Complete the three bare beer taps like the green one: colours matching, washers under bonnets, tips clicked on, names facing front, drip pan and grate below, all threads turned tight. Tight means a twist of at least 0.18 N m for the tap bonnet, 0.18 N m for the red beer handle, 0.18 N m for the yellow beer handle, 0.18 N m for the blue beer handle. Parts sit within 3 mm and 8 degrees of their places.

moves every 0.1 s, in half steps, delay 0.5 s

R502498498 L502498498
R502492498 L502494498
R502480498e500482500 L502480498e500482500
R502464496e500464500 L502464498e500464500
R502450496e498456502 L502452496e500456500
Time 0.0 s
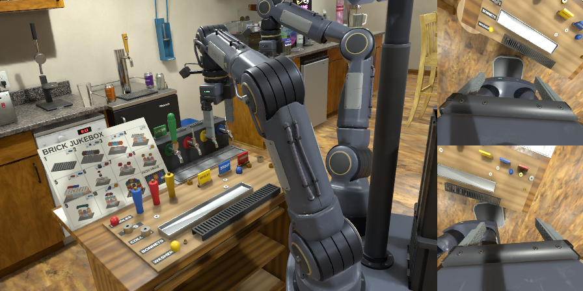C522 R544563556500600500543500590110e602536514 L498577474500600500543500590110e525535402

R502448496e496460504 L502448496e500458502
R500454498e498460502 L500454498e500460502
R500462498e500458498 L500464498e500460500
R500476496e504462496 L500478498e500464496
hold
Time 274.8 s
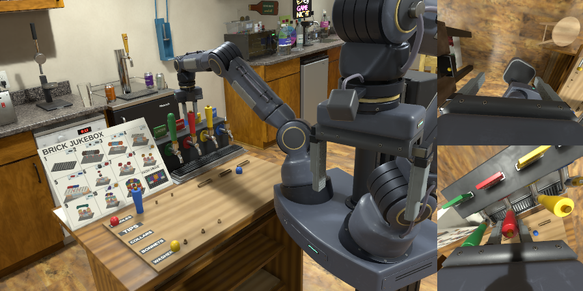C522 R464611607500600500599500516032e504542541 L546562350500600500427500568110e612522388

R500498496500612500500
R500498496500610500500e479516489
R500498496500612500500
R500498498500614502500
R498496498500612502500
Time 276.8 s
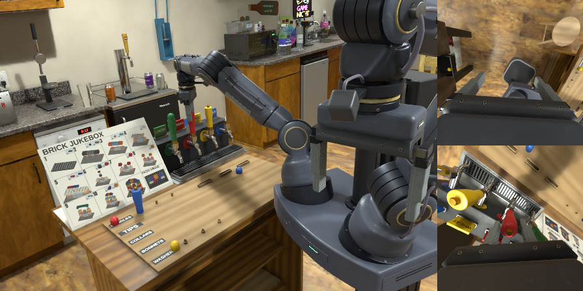C522 R464610607500600500507500400043e497546536 L546562350500600500427500568110e612522388

R502498500500388500500
R502498498500386500500
R504498500500388500500
R504498500500388500500
R502498500500388500500
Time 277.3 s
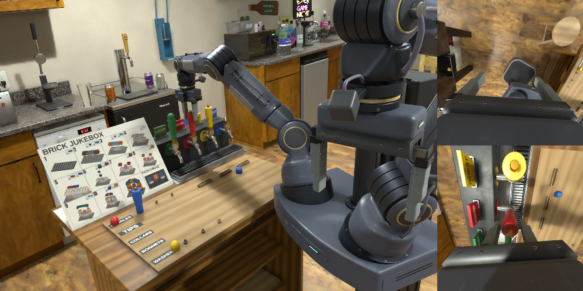C522 R464611607500600500589500454043e502543539 L546562350500600500427500568110e612522388

R502498500500388500500
R504498500500388502500
R502498498500386502500
R502498500502386500500e508496506
R502498500502386500500
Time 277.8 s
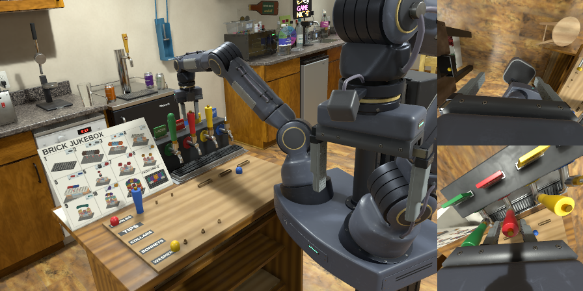C522 R464611607500600500583500555043e507541542 L546562350500600500427500568110e612522388

R502498500500386500500
R504498500500388500500
R504498500500388500500
R502498498500388500500
R502498500500390500500
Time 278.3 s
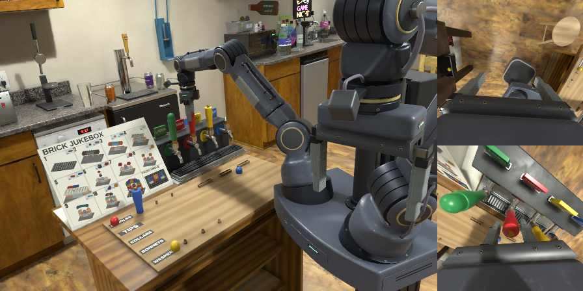C522 R464611607500600500494500600043e510539545 L546562350500600500427500568110e612522388

R502498500500388500500
R502498500500394502481
R502498498500430502500
R504498498500468500500
hold
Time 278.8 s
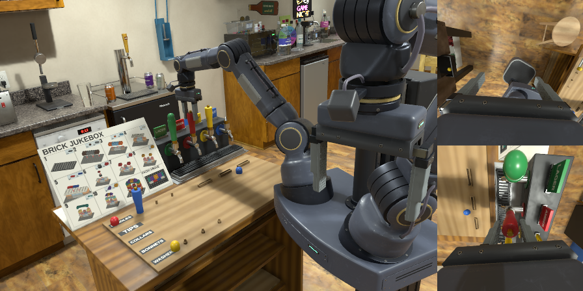C522 R464611607500600500411500545043e514539548 L546562350500600500427500568110e612522388

R502498500
hold
hold
hold
hold
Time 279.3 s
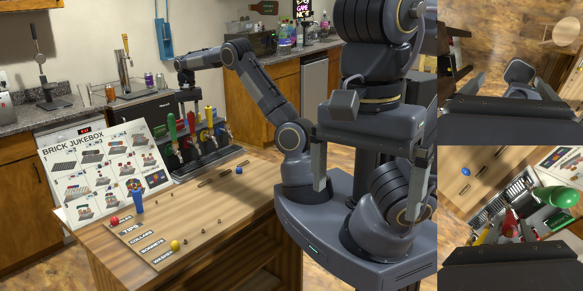C522 R464611607500600500401500483043e516538549 L546562350500600500427500568110e612522388

R500498500500546500500
R500498500500592500500
R502498500500612500500e485500485
R502498500500614500500
R502498500500614500500
R502498500500612500500
R502498500500614500500
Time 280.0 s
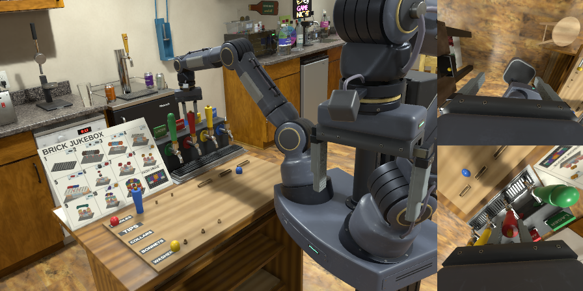C522 R464611607500600500400500505031e515539549 L546562350500600500427500568110e612522388

R504498500500614500500
R504498498500612500500
R504498498500612500500
R504498498500612500500
R504498498500612500500e481508485
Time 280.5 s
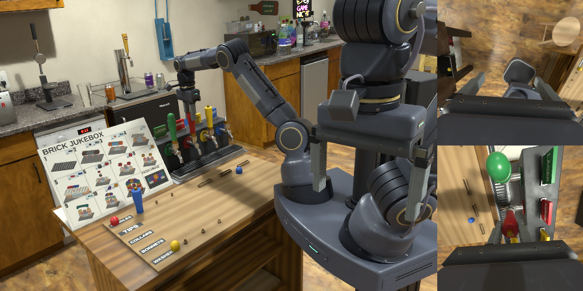C522 R464611607500600500444500583031e512539546 L546562350500600500427500568110e612522388

R504498496500612500500
R504498496500612500500
R504498496498614500500
R502498496498612500500
R502498496498612500500
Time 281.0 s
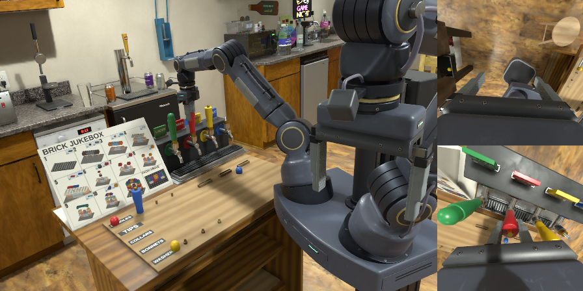C522 R464611607500600500555500584031e507540543 L546562350500600500427500568110e612522388

R502496496498612500500
R502496496498612500500
R500496496500614502500e479512485
R500496496500612502500
R500496496500614502500
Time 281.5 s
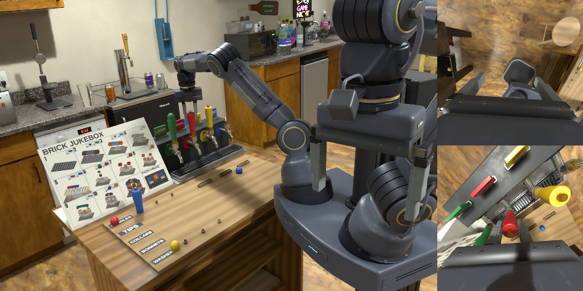C522 R464611607500600500600500495031e503542540 L546562350500600500427500568110e612522388

R500496496500612502500
R500496496500614502500
R498496498500612502500
R498496498500612502500e479518491
R498496498500612502500
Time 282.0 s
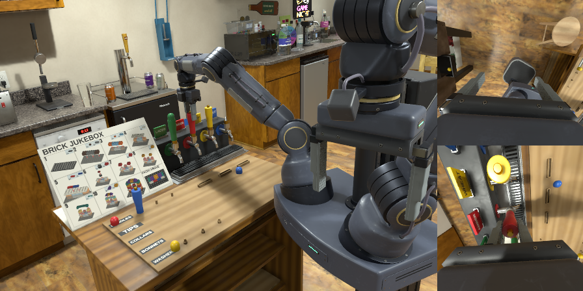C522 R464611607500600500555500416032e499545537 L546562350500600500427500568110e612522388

R498496498500604502511
R500496500500570502500
R500496500500526502500
R502498500500470500500
R502498500500426500500
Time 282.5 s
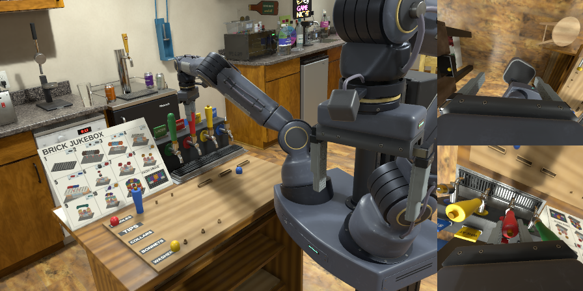C522 R464611607500600500455500411032e495549535 L546562350500600500427500568110e612522388

R504498500500408500500e510488503
R504498500500406500500
R502498500500406500500
R504498500500406502500
R504498500500404502500
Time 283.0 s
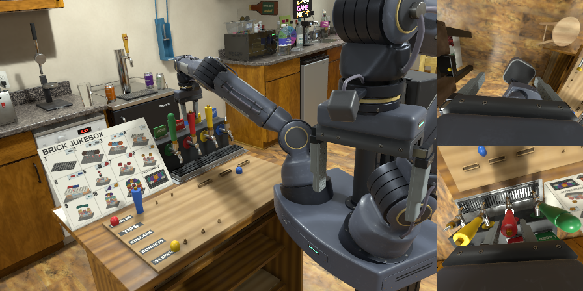C522 R464611606500600500422500437043e493550534 L546562350500600500427500568110e612522388

R502498500500404500500
R502498500502406500500e510492505
R502498500500404500500
R502498498500404500500
R504498500500410500477
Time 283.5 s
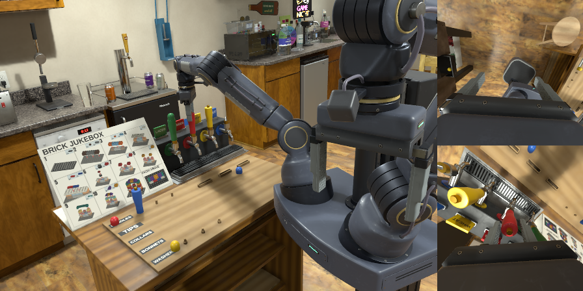C522 R464611607500600500498500400043e497546536 L546562350500600500427500568110e612522388

R504498500500440500500
R502496500500472500500
R502498500
hold
hold
